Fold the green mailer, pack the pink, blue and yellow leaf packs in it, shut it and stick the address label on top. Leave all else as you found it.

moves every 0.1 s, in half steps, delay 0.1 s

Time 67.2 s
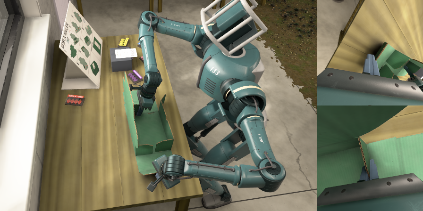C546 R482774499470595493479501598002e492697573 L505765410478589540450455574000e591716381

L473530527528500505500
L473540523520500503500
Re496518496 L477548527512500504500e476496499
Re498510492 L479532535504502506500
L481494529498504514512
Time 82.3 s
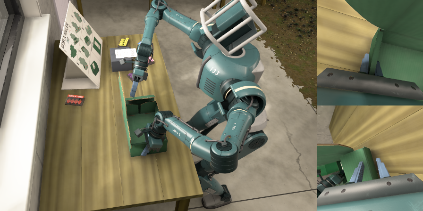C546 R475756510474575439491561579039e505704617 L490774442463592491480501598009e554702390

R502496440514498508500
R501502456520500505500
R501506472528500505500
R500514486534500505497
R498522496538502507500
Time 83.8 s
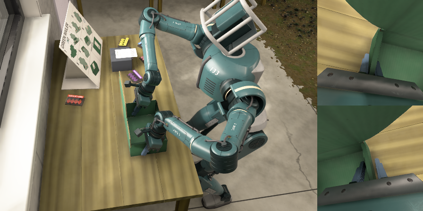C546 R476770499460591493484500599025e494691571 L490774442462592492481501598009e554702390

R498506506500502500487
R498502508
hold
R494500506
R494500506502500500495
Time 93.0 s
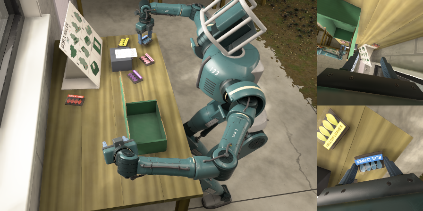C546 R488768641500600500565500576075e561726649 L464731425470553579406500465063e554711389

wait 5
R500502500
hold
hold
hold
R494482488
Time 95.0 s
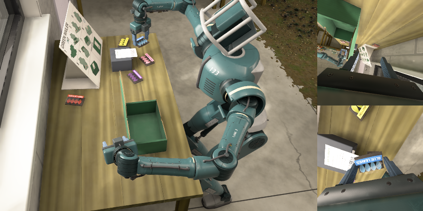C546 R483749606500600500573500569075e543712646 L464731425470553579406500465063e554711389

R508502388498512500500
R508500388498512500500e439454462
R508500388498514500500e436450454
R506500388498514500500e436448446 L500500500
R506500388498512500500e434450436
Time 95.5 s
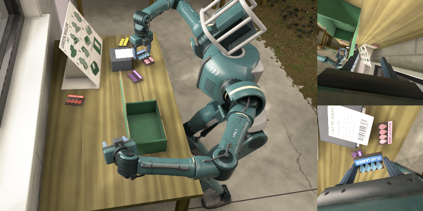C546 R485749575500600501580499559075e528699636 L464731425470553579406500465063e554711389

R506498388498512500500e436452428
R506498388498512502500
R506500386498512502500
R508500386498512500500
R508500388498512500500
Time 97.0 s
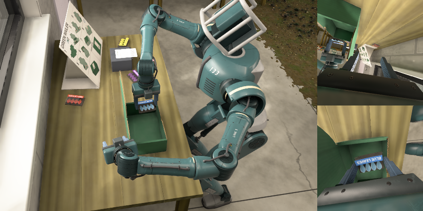C546 R492748484500600501596499528075e499682558 L464731425470553579406500465063e554711389

R507502392498512500500
R505522414500508502500
R504542442498506502500
R499566472
R498582492
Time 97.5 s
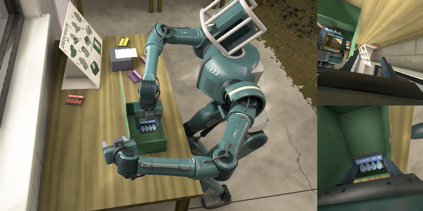C546 R494753460500600501598500519075e505689533 L464731425470553579406500465063e554711389

R500586500
R500578500
R500556500
R500532500500500500519
R500514502
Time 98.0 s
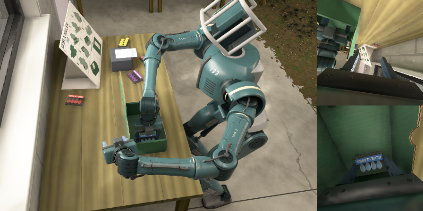C546 R494773459500600500598500518075e503699531 L464731425470553579406500465063e554711389

hold
hold
R498498500
hold
hold
hold
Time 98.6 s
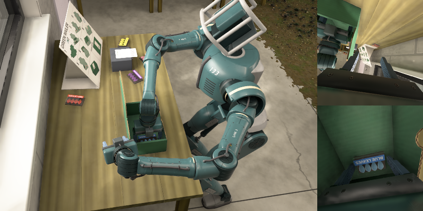C546 R494775459500600500598500518094e503700531 L464731425470553579406500465063e554711389

R500480500
R500454500
R500426500
R500410502
R500410510500502500500
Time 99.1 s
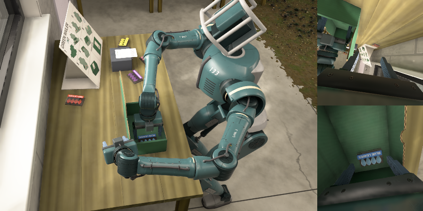C546 R494763459500600500598500519094e504696532 L464731425470553579406500465063e554711389

R501420522500506500500e507448526
R502450554500514500500
R503478588502520500500
R501494608500524498500
R502500612500526498500
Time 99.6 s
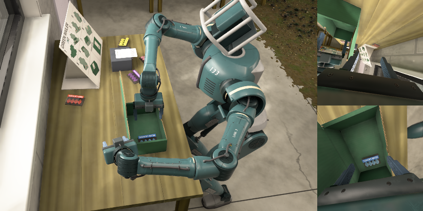C546 R495748473500600500600500507094e503683544 L464731425470553579406500465063e554711389

R504502612502528500500
R504500614502528500500
R502500614500526500500e507476606
R502502614500526498500e515482606
R504500612502526498500
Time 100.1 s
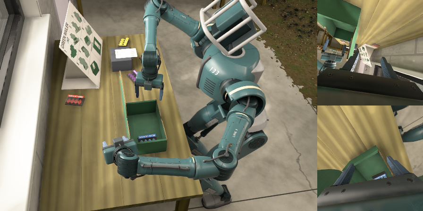C546 R495748503499600499598501483094e501675573 L464731425470553579406500465063e554711389

R504500614502526500500
R502500614502526500500
R502500612502528500500
R502500612502528500500e547512605
R504500614500526500500e557520606
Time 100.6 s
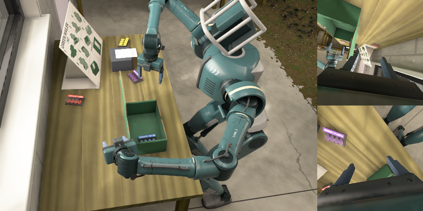C546 R496748534500600500591500458094e509675602 L464731425470553579406500465063e554711389

R504500614500526500500e561534602
R502500614502526498500e561554600
R502500612502526498500e561576596
R502500614502526500500e567588588
R502500616502528500500
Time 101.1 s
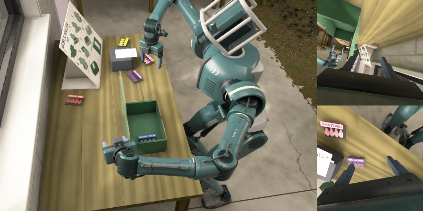C546 R497748564500600499578499438094e525688630 L464731425470553579406500465063e554711389

R502502614502528500503
R497510608504526500500
R491520598504522500505
R479544583502520498500
R468564565502516498504
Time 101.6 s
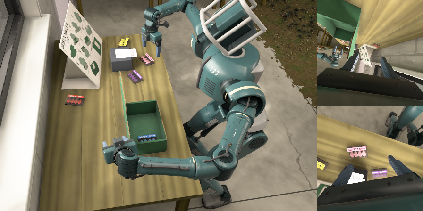C546 R496751592500600499562500421102e544711646 L464731425470553579406500465063e554711389

R469564545502512500500
R475550529
R486528514502502500500
R494508506502502500500
hold
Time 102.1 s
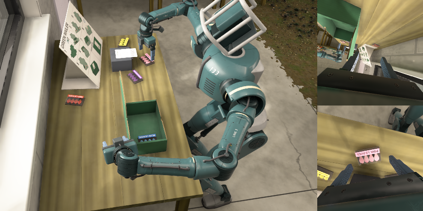C546 R490764600501600500556500417106e548717647 L464731425470553579406500465063e554711389

hold
R500500500
hold
R500508502
R502522506500504500500
R502534510500504500497
R502540508500504500500
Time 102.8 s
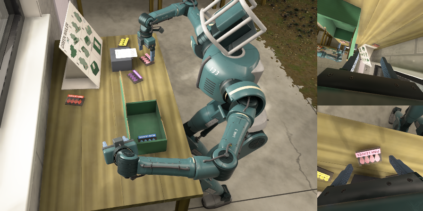C546 R490766601500600500554500416106e549717647 L464731425470553579406500465063e554711389

R502540504
R502532502
R500522502
R500510500
hold
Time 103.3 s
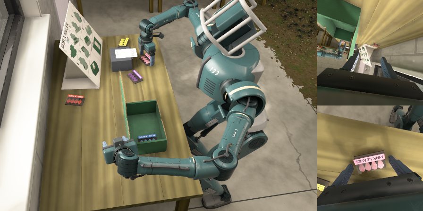C546 R491775602500600500553500415103e550719648 L464731425470553579406500465063e554711389

hold
R500500500500500500472
hold
hold
hold
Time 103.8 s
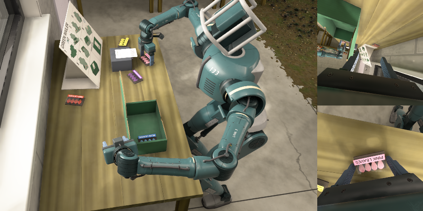C546 R491775602500600500553500415086e550719648 L464731425470553579406500465063e554711389

hold
R500500500500500500497
hold
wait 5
R500496500
R500488500
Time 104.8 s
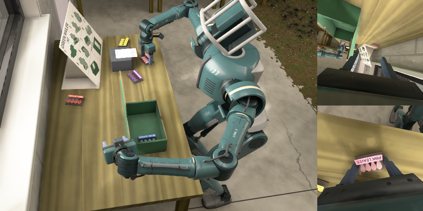C546 R491775602500600500553500415073e550719648 L464731425470553579406500465063e554711389

R500474500
R500460500
R500464500
R500482500
hold
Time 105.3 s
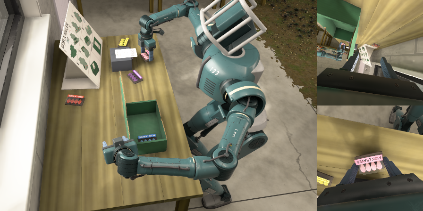C546 R491768602500600500553500415073e550719648 L464731425470553579406500465063e554711389

hold
R505490482500496500500
R515480460500490500500
R524468435500482500500
R531460419500478500500
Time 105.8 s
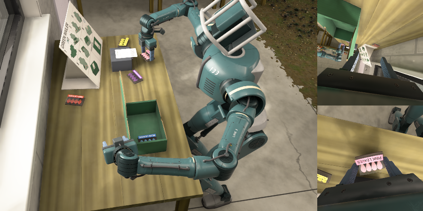C546 R492766598500600500556500417073e548717647 L464731425470553579406500465063e554711389

R535454411500476500500
R535454411498474500500
R531456409498474500500
R525462407498474498500
R517470401500474498500
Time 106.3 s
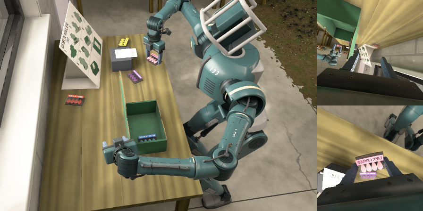C546 R501754575499600500573501432073e535704642 L464731425470553579406500465063e554711389

R509478400498474500500
R497486396498472500500
R489494394498472500500
R485498392498472500500
R483498395498472500500
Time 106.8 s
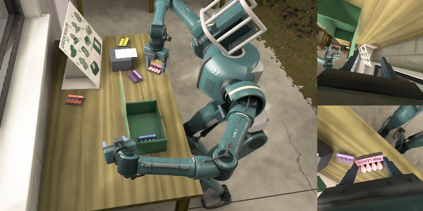C546 R503749548500600501588501452073e514688622 L464731425470553579406500465063e554711389

R483498395498472500500e447476398
R483500393498472500500e455482393
R483500393498472500500e461492397
R481500393498472500500e467500395
R481500395498472500500e475504399
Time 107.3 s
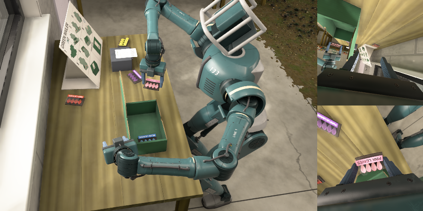C546 R499748520500600501597500477073e500683593 L464731425470553579406500465063e554711389

R483498395498472500500
R483498395500472502500
R481500395500472502500
R481502397498472500500
R483506404498474500500
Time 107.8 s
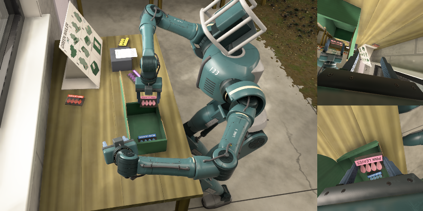C546 R494748491500600501600500503073e496686565 L464731425470553579406500465063e554711389

R486526428498482502500
R491548456500488502500
R493570480
R496582494
R498580502
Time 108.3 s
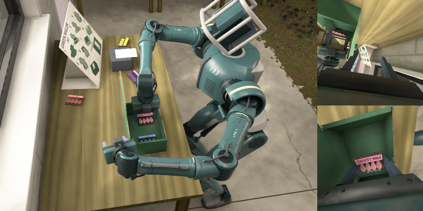C546 R492758474500600501598499519073e496694548 L464731425470553579406500465063e554711389

R500572502e494530496
R500552500e498518496
R500530500498500500521
R500512500
hold
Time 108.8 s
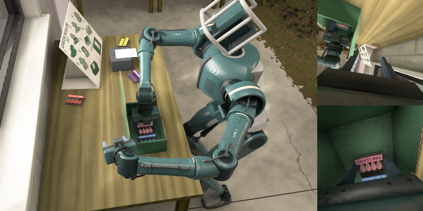C546 R491774474500600500598500518073e495701547 L464731425470553579406500465063e554711389

hold
hold
hold
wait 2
R500480500
R500458500
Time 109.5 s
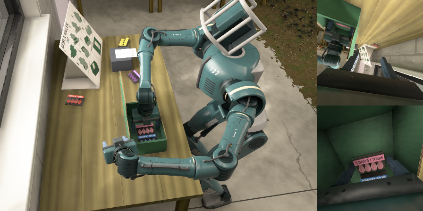C546 R491775474500600500598500518094e495702547 L464731425470553579406500465063e554711389

R500432500
R500414502
R498410506
R499418516500496500500
R493444544502490500500
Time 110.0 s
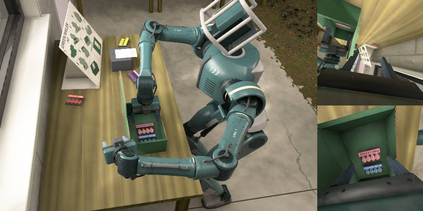C546 R491756475500600500598500518094e496693549 L464731425470553579406500465063e554711389

R486474574502484502500
R481492597502480502500
R481498603504478502500
R479500607504478502500e499496598
R479500607504478502500e505498600
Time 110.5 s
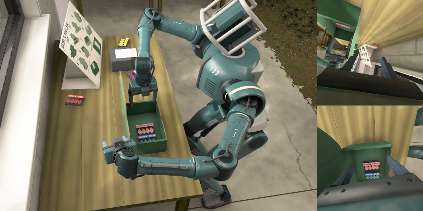C546 R488748495498600501594501533094e494689569 L464731425470553579406500465063e554711389

R481500607502478502500e511502600
R481500605504478502500
R481500605504478502500
R481500605504478502500
R479500607504478502500
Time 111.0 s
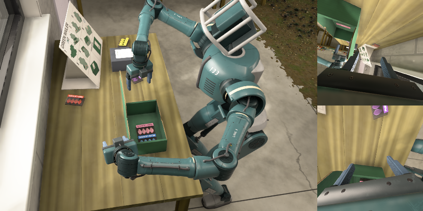C546 R483748523495600503585503552094e498690596 L464731425470553579406500465063e554711389

R481500605504478502500
R481500605502478502500e547518585
R481500607502478502500e553518580
R479500607504478502500
R481500605504478502500
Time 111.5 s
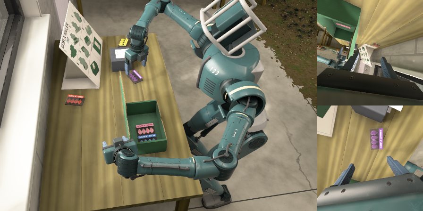C546 R477748552492600503573504569094e510695620 L464731425470553579406500465063e554711389

R479500607504478502500
R481500605504478502500
R481500607504478502500
R479500605502478502500
R481500605504478502500
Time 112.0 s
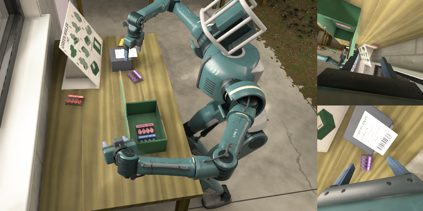C546 R472748581489599504557503582094e525704636 L464731425470553579406500465063e554711389

R481500605504478502500
R481500605504476502500
R481500605502476502500
R479500607502478502500
R479502603504478504504
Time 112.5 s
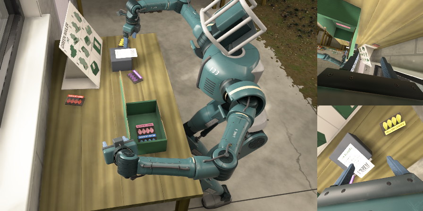C546 R467748610487599503538502593094e538711644 L464731425470553579406500465063e554711389

R475512595504478504500
R471526585504482502506
R462548571502484502500
R458564555502486502503
R461558539502490502500e480494491
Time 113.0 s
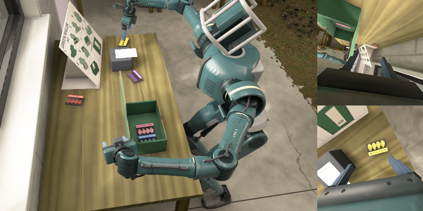C546 R460754634484599503521501598103e541713645 L464731425470553579406500465063e554711389

R471544525502494502500
R484522511
R496510502
hold
hold
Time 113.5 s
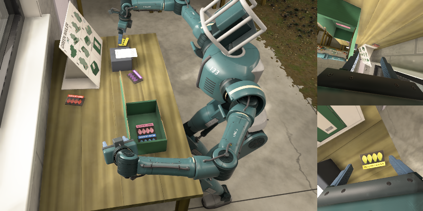C546 R453764640483598503516500599106e537713643 L464731425470553579406500465063e554711389

hold
hold
hold
R500498498
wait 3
R502514504
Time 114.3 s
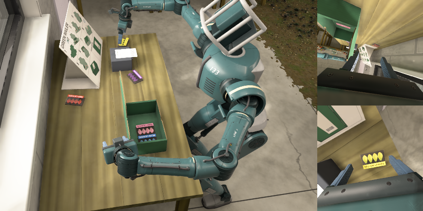C546 R453764640483598503516500599106e537713643 L464731425470553579406500465063e554711389

R506528510500500500497
R508538510
R506540508
R502536504
R500528502
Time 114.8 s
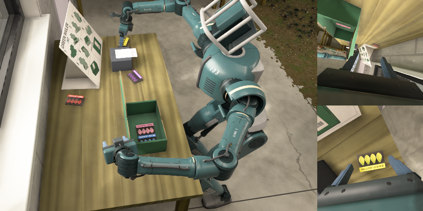C546 R455771642483598503516500599103e539714644 L464731425470553579406500465063e554711389

R500514500
hold
hold
R500500500500500500472
hold
